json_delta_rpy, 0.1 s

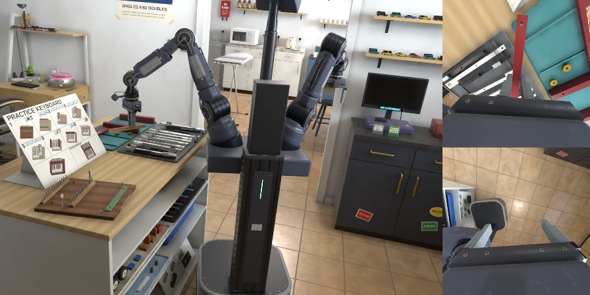R 286 -426 1108, 0 0 -100, 0 -100 0, 110. L 130 600 965, 1 -1 -100, 82 57 0, 17. Base. Camera -1651 315 1544, 93 -8 -35, -6 -100 8

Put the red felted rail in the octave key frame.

{"left": {"position": {"x": -25.7, "y": 4.1, "z": -0.4}, "rotation": {"roll": -0.2, "pitch": -0.2, "yaw": 3.8}, "grip": 0.00}}
